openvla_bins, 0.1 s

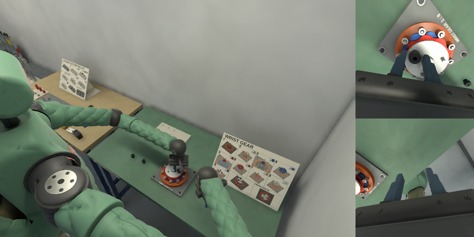R 130 400 1010, 2 74 67, 41 60 -68, 48. L 8 310 1238, 3 75 67, -100 -3 7, 34. Base. Camera 1159, -3 -74 -67

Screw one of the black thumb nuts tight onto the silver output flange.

128 128 128 128 128 128 110 128 128 128 127 110 111 1 128 128 128
